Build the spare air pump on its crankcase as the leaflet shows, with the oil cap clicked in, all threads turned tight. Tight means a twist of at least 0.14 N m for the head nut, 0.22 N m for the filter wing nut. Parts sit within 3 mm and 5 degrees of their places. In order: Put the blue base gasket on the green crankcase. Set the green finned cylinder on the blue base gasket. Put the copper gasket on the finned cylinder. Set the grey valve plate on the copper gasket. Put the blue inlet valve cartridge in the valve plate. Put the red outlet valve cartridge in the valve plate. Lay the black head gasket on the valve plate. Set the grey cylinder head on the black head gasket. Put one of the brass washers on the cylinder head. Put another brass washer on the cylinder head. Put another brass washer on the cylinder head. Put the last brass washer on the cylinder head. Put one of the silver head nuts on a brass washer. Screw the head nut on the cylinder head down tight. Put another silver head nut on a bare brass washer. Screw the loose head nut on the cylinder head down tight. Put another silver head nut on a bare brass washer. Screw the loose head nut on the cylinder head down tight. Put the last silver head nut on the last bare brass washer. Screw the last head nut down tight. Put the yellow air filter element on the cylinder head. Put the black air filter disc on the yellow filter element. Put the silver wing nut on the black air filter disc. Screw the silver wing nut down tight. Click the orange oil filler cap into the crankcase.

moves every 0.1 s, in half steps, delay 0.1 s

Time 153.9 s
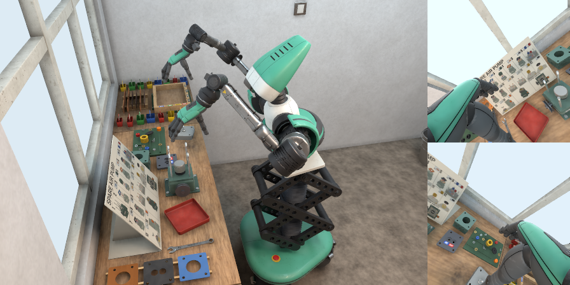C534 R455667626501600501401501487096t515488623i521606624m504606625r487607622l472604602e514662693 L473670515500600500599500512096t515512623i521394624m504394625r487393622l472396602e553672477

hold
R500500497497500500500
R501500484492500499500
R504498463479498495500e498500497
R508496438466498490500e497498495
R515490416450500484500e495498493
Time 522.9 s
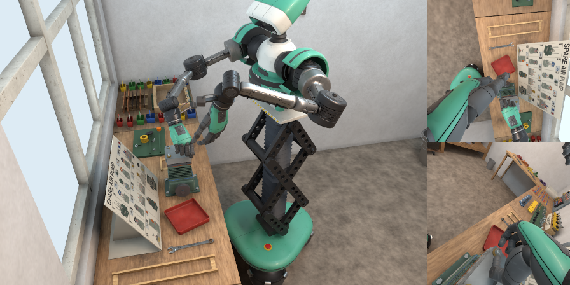C534 R465717546500600500551500414009t518529606i518564608m506543573r490540563l478540557e474662646 L481652502437541565476409534010t569412587i529391620m505384627r482390621l459407604e584639495

Rr500500502
Rr500500502
hold
Ri500499500l501499501
Rt500505500i500495500
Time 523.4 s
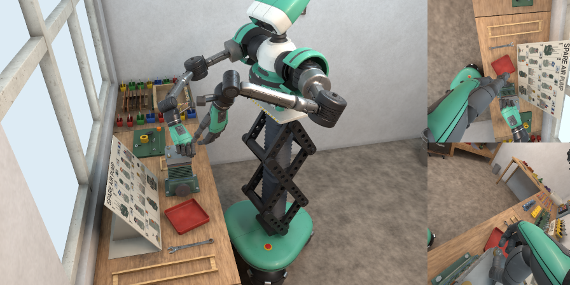C534 R465717547500600499554499416010t518529606i518564608m506544574r490540565l478540559e474663644 L481652502437541565476409534010t569412587i529391620m505384627r482390621l459407604e584639495

R499498498500502500500
R500498500500506500500i501495500
R500500500500508500500t500499500i501495500
R500500500500520500500t500497500i501495500
R500500500501538502500t500500499i500498499e487488534
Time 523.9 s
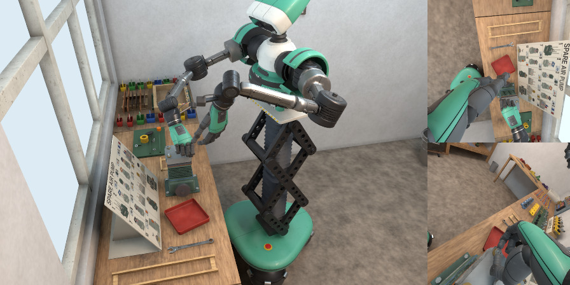C534 R465717546500600499550499413004t518532606i519558609m506544574r490540566l479539560e474663645 L481652502437541566476409534010t569412587i529391620m505384627r482390621l459407604e584639495

R498500501501558502500t501506497i501496496m500500498r500500498l500501498
R498500504500572500500t501510496i501492494m500500497r500500497l500500497
R498498504499580498500t501510496i502490494m500500497l501500497
R500498503499582498500i502488494m500500497r500500497l501500497
R501498502500582500500m500500497r500500497
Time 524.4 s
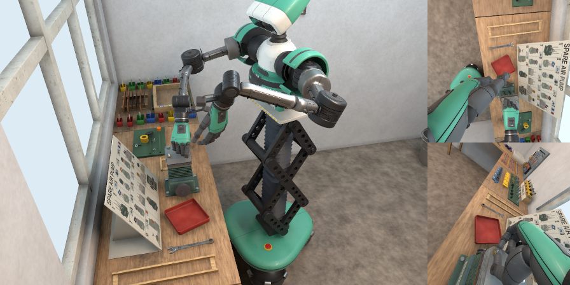C534 R465717547500600500492500400002t518534606i519558608m506544571r490540563l479539557e470658654 L481652502437541566476409534010t569412587i529391620m505384627r482390621l459407604e584639495

R501498502500586500500t500509496i502488493m500500497l500500498
R502500503500594500500m500500497r500500497l500500498
R504500502500600500500m500500497l500500498
R503500500502602499500
R503500500502602499500m500500497r500501498l500501498
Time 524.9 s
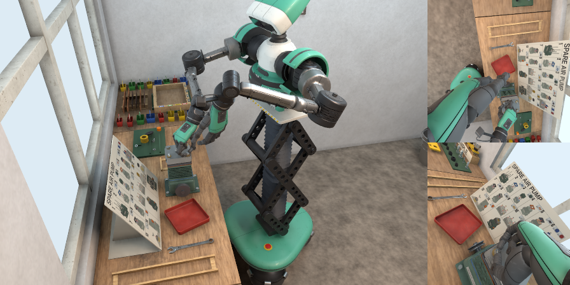C534 R465717547500600500421500439002t518534606i519558609m506544566r491540559l479539553e472658649 L481652502437541566476409534010t569412587i529391620m505384627r482390621l459407604e584639495

R504500502502600499500e541512418
R504500502503578500500
R503500500503548500500m500501498r499501499l500501499
R503500500502524499500
hold
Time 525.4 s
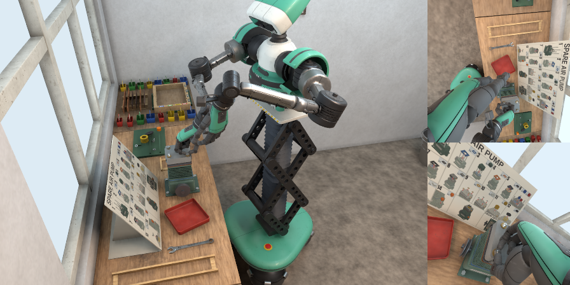C534 R465717548500600500400500502002t518534606i519557609m506544563r490541557l479541552e480661633 L481652502437541566476409534010t569412587i529391620m505384627r482390621l459407604e584639495

Rr500501499l500501499
Rt500505497i501492495
Rt500503498i501494496r500502499
hold
Rt500502499i501496498r500501500
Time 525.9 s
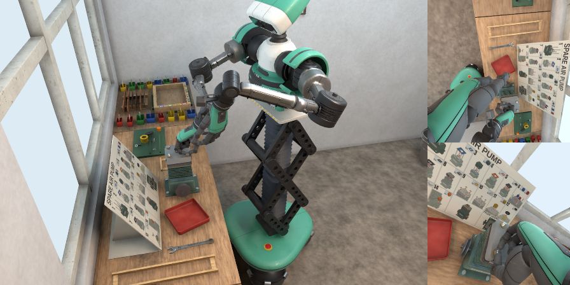C534 R465717548500600500400500504002t518534606i518558609m506545562r490543556l478542551e480661631 L481652502437541566476409534010t569412587i529391620m505384627r482390621l459407604e584639495

R502500499500496500500t500501500i500499500r500499500
R502500499500478500500t500499500i500501500
R499500498500438500500t500498500i500501500r500499500
R497500500498402501500t500497500i500502499e454482578
R497500500498386501500t500497501i500502500
R498498501500386500500t500496500i499506499m500499503r500499502l500499501
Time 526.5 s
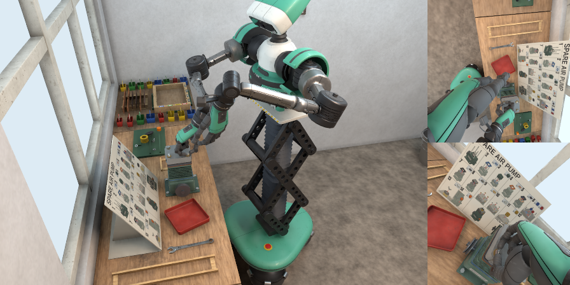C534 R465717547500600501412500453006t518532606i518560609m506545562r490542556l478542550e473658645 L481652502437541566476409534010t569412587i529391620m505384627r482390621l459407604e584639495

R500498500500394500500i499504499m500498507r500499504l500499503e479486561
R499498498497402500500t500499500m500498507l501498506e485474537
R499498498497410500500t500501500m500499507r500499506l500499504
R499498498499416498500m500501505
R499500498499420498500m500501504r500500504l500500502
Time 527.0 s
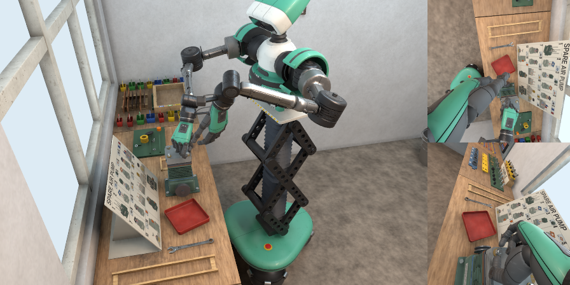C534 R465717547499600501483501401009t518529606i518564608m506543571r490540562l478540556e470655654 L481652502437541566476409534010t569412587i529391620m505384627r482390621l459407604e584639495

R499498498499418498500r500500502
R500500500499416498500r500500502
R502500499497422500500r500500502l500500502
R503500498497450500500
hold
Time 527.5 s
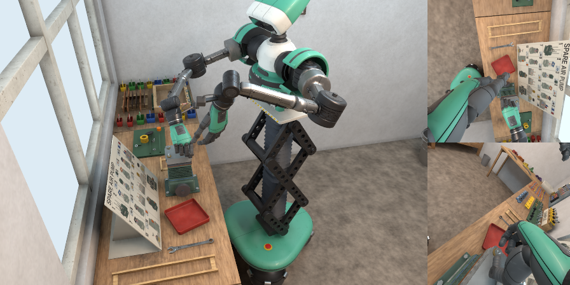C534 R465717546500600499551499414009t518530606i518565608m506543574r490540566l478540558e474662644 L481652502437541565476409534010t569412587i529391620m505384627r482390621l459407604e584639495

Rl501499501
hold
hold
hold
R500500500501502502500t500505500i501495500
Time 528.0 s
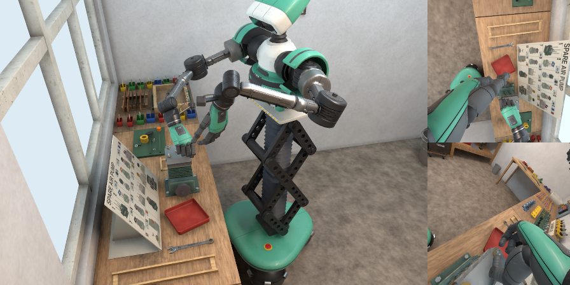C534 R465717546500600499554499416009t518530606i518565608m506543574r490540566l479539559e474662644 L481652502437541565476409534010t569412587i529391620m505384627r482390621l459407604e584639495

hold
R500498500500506500500i501495500
R500498500500512500500t500497500i500495500
R500498500500528500500t500497500i500495500
R500500500500546500500t500498500i500499500e485486535
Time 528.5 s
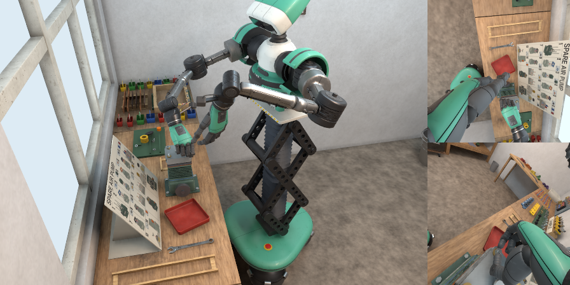C534 R465717546500600500548500412004t518532606i518558608m506543574r490540566l479539559e473661647 L481652502437541566476409534010t569412587i529391620m505384627r482390621l459407604e584639495

R497500502500562500500t500504499i500497498m500500499r500500499l500500499
R498498504500574500500t501509497i502494496m500500497r500500497l500500497
R501500504500580500500t501511495i502491494l501500497e491490528
R500500503500582500500i502490494m500500497r500500497e499510516
R500500503500586500500t501510495i502488493m500500497r500500497l501501497
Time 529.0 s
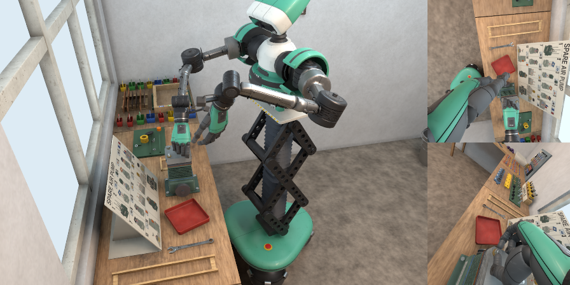C534 R465717547500600500487500401003t518534606i519558608m506544571r490540564l479539557e470658654 L481652502437541566476409534010t569412587i529391620m505384627r482390621l459407604e584639495

R500500503500592500500m500500497
R501500502500598500500m500500497r500500497
R503500500500600500500m500500497r500500497l500500498e519508443
R503500500500602500500
R504502502502602499500m500500497r499501497l500501498
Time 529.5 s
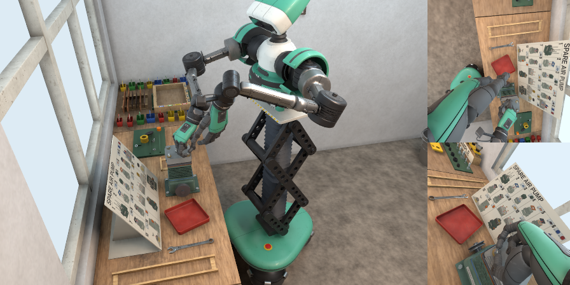C534 R465717547500600500417500445002t517533607i522558608m506544566r491540559l479540553e474660644 L481652502437541565476409535010t569412587i529391620m505384627r482390621l459407604e584639495

R504502502502594499500e540512421
R503502500502568499500
R503502500502538499500t503510495m500501498r500501499l500501499
R503502500502516499500
hold
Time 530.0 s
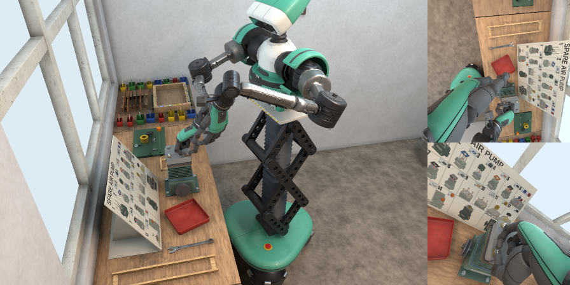C534 R465717548499600499400499502002t516533607i522558608m506544564r490541557l479541552e480662632 L481652502437541565476409534010t569412587i529391620m505384627r482390621l459407604e584639495

Ri499488493r500501499
hold
Rt502507496i499490494
R502500499502496499500t500502499i500497499
R502500499502482499500t499499500i501500500r500499500
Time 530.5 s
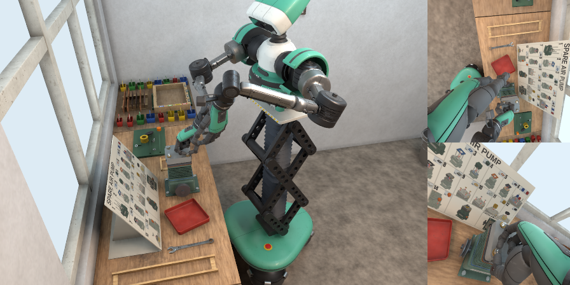C534 R465717548499600500400499503003t518533606i520558608m506545562r490542556l479542551e480662632 L481652502437541566476409534010t569412587i529391620m505384627r482390621l459407604e584639495

R499500498500442500500t499498500i502501500
R499500498500404500500t499497500i501502499e458486576
R498500501500388500500t500497501i501503500
R498498501500386500500t500497500i500505500m500500501r500500501l500500501e467484579
R498500501500392500500t500499500i498505500m500499505r500499504l500499501
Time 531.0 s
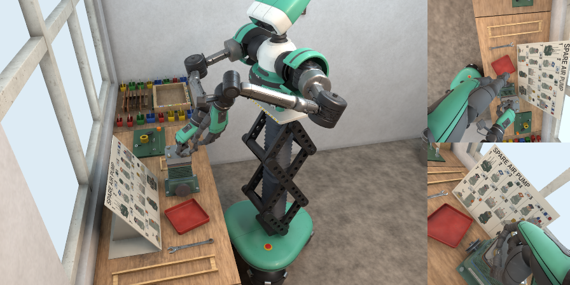C534 R465717547500600501422501438007t517530607i522561608m506545562r490541556l479542551e472659648 L481652502437541566476409534010t569412587i529391620m505384627r482390621l459407604e584639495

R499498498497400500500m500498507r500499503l500498505e484478543
R499498496497408500500i498501500m500499507r500499506l500499503
R498496497497416500500i498500500m500500506l500499502
R500500500499420498500m500501504r500500504l501498503
R500500500499418498500i498500500m500500503r500500503
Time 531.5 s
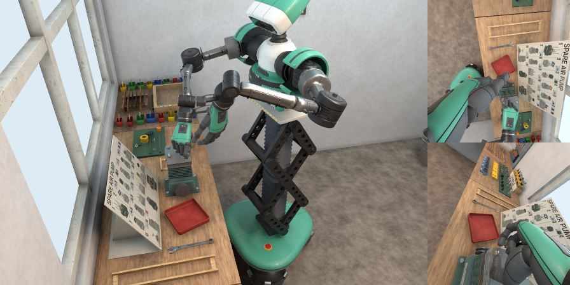C534 R465717547499600500496500400009t517529607i519564608m506543572r490540563l478540555e470658653 L481652502437541566476409534010t569412587i529391620m505384627r482390621l459407604e584639495

R502500499500414500500m500500502
R502498499499420498500l500500502
R502498499497448500500
R502500499l500501501
Rl500501501
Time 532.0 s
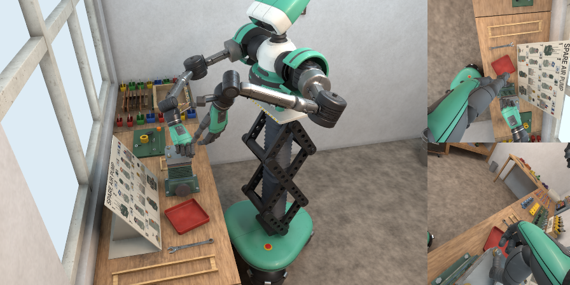C534 R465717546500600499554499416009t517529607i517565608m506543574r490540566l479538559e474662644 L481652502437541566476409534010t569412587i529391620m505384627r482390621l459407604e584639495

hold
hold
hold
Rt501505500i501494500
R500500500500502500500
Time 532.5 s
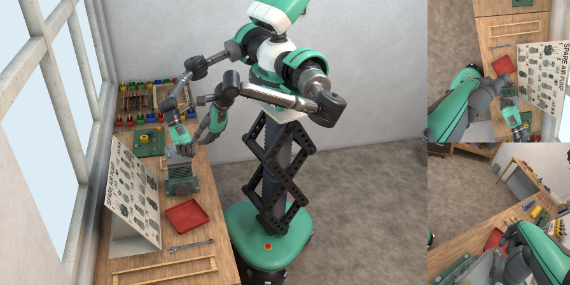C534 R465717546500600499554499416009t517530607i517564608m506543574r490540566l479539559e474662644 L481652502437541565476409534010t569412587i529391620m505384627r482390621l459407604e584639495

R498498501500506500500t500504500i501494500
R501498502500512500500t500498500i501494500
R500498500500528500500t500498499i500499499
R500500500502546499500t500502498i500496497m500500499l500500499e486484532
R498500501503562500500t501508496i501493495m500500497r500500497l501500497
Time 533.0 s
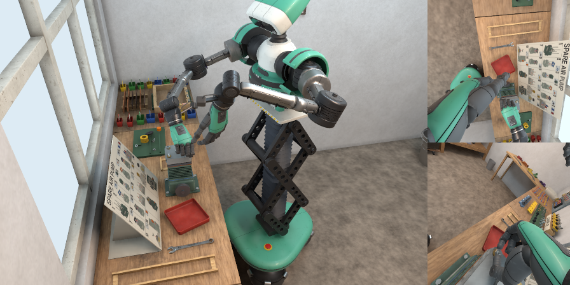C534 R465717546500600500540500408005t518531607i519558609m506543574r490540566l479539559e472661649 L481652502437541566476409534010t569412587i529391620m505384627r482390621l459407604e584639495

R498500504501574502500t501511495i502490494
R500500503498580501500t501509495m500500497r500500497e492498530
R500500503499584498500t501510495i503488494m500500497r500500497l501500498e504534519
R500500503499590498500m500500497l500500498
R500500503500596500500i501488493m500500497r500500497l500500498
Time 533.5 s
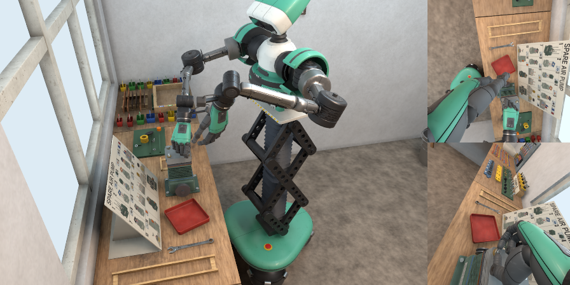C534 R465717547500600500471500404002t518533606i522558608m507543570r491540561l479539556e471662654 L481652502437541566476409534010t569412587i529391620m505384627r482390621l459407604e584639495

R502500503500600500500m500500497r500500497l500500498
R502500503502602499500
R500500503502600499500t503509496i497489493m500500497r500501498l500501498
R500502503502600499500
R502502503502592499500e540504424
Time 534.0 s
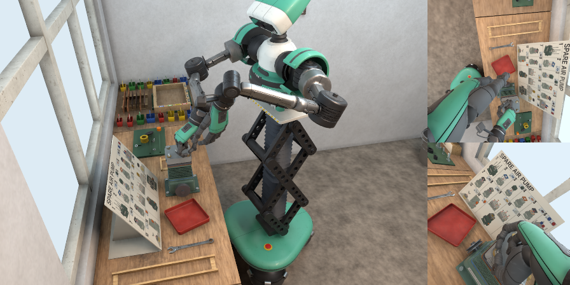C534 R465717547500600500407500463001t517534606i520557608m507543565r491540558l479540553e478666639 L481652502437541565476409534010t569412587i529391620m505384627r482390621l459407604e584639495

R502504503502564499500m500501498r499501499l500501499e527490445
R502504503503534500500e513482469
R501504502503514500500
Ri502489494m500501499r500501499l500501499
hold
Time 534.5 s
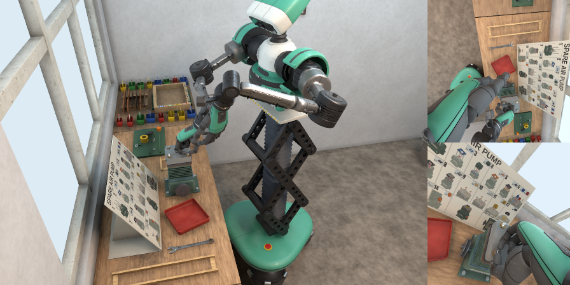C534 R465717547499600501400499504002t518534606i518557608m507544563r490541557l478541552e481664631 L481652502437541566476409534010t569412587i529391620m505384627r482390621l459407604e584639495

hold
R501504502499496498500t501506497i502493496r500501500
R501502502499484498500t500502499i500498499r500500501
R500502500500446500500t500499500i500501500
R499502498502406499500t500498500i499502500r500499500e458490576
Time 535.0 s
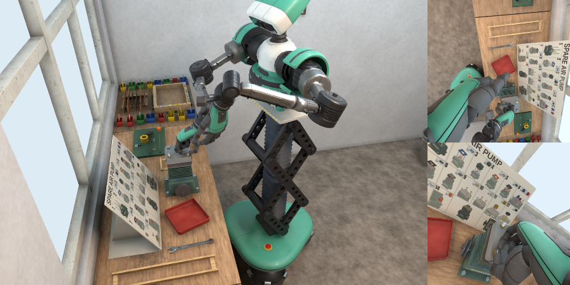C534 R465717547500600500400500495003t518534606i518558608m507545562r490542557l478542551e479664636 L481652502437541566476409534010t569412587i529391620m505384627r482390621l459407604e584639495

R497502500502386499500t500497500i500502500
R499500498500384500500t500497501i500502500e465484583
R500500500497390500500t499495500i499506499m500499503r500499502l500499502
R499500498499396498500t499497500i499505500m500498507r500498503l500499504e483478549
R500498497499404498500t499500500m500499508r500499506l501498506
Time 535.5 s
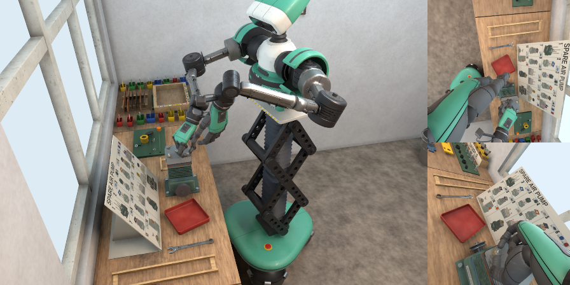C534 R465717547499600501441501419009t518529607i518561608m507545563r490541557l478541551e472661651 L481652502437541565476409534010t569412587i529391620m505384627r482390621l459407604e584639495

R499496496497410500500t500502500m500499507
R500498497497414500500m500500505l500500503
R500496497496414498500i500499499r500500502l500500502
R502498499498412497500m500500502r500500502l500500502
R502500499499420498500r500500502
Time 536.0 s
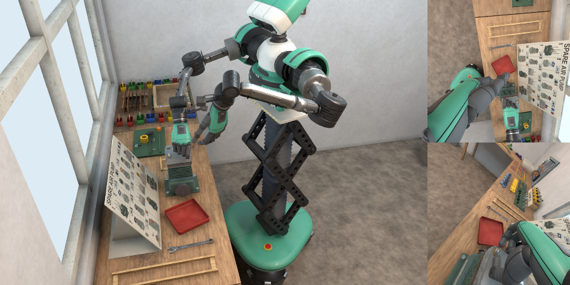C534 R465717547499600500528501404009t518530607i518564608m507543573r490540563l478540558e473662649 L481652502437541565476409534010t569412587i529391620m505384627r482390621l459407604e584639495

R503498498497452500500r500500502
R502498499l500499501
hold
hold
hold
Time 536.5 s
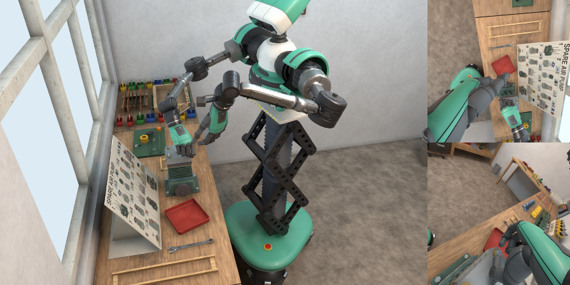C534 R465717546500600499554499416009t518530607i518564608m507543574r490540566l478539560e475663644 L481652502437541566476409534010t569412587i529391620m505384627r482390621l459407604e584639495

Rt500501500i500499500
R500500500501502502500t500505500i501495500
R500500500501506502500
R498498501500514500500i501495500
R498498501500528500500t500498499i500495500e489492527
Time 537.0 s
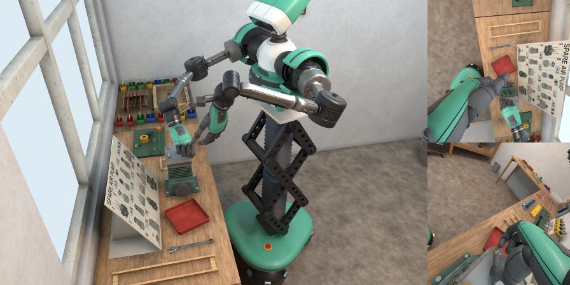C534 R465717546499600500553500415004t518533607i518560608m507543574r490540566l478539560e474663645 L481652502437541566476409534010t569412587i529391620m505384627r482390621l459407604e584639495

R500500500500544500500i499500500
R498498501500564500500t500502498i500497498m500500499r500501499l501501499
R500500503500578500500t501508497i502493496m500500497r500500497l501500497
R500498503500582500500t501510496i502490495
R500498503499584498500m500500497r500500497l501500497
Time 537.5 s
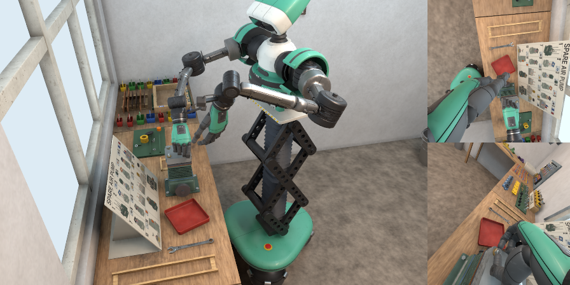C534 R465717547499600500508500400003t518533606i518559608m507543573r490540565l479539559e471660653 L481652502437541566476409534010t569412587i529391620m505384627r482390621l459407604e584639495

R501500502499586498500t501510496i502488494m500500497r500500497l501500497
R501500502500592500500t501510495m500500497
R501500502500598500500m500500497r500500497l500500498
R501500502500602500500m500500497r500500497l500500498
R503500500502602499500
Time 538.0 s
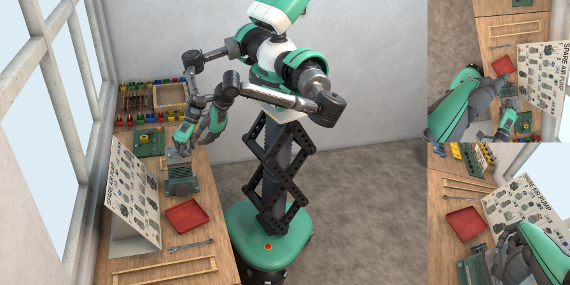C534 R465717547500600500433500426002t517534606i521558609m507543568r491540560l480539554e471658650 L481652502437541566476409534010t569412587i529391620m505384627r482390621l459407604e584639495

R503502500502602499500m500500497r499501498l500501498e537512420
R503502500502592499500
R503502500502564499500
R501502502502536499500t503511494m500501499r500501499l500501499
hold
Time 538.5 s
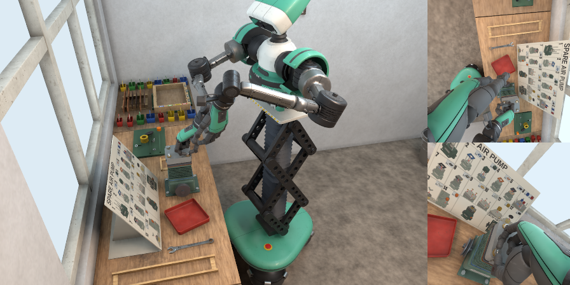C534 R465717548499600500400499500002t516534606i521558609m507543564r490540557l479540552e480662632 L481652502437541565476409534010t569412587i529391620m505384627r482390621l459407604e584639495

hold
R503502500502498499500t503510495m500501499r500501500
R502502499502486499500t501505498i499495497
R500502497502448499500t499500500i500500501m500499500r500499500e474490543
R500502497502408499500t499499500i500501500m500499501r500499500
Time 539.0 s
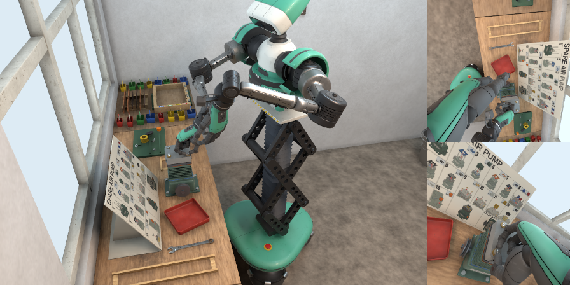C534 R465717547499600500400499494003t517534606i520558609m507545563r490542557l479541551e478661635 L481652502437541566476409534010t569412587i529391620m505384627r482390621l459407604e584639495

R500500500500388500500t500497500i501502500e457486586
R498500501500384500500t500497500i501503499
R498500501499390498500t500495500i501504499e475484566
R499498498499400498500t500498500i500504500e484476543
R500498497497408500500i498504500m500500503r500500503l500499502
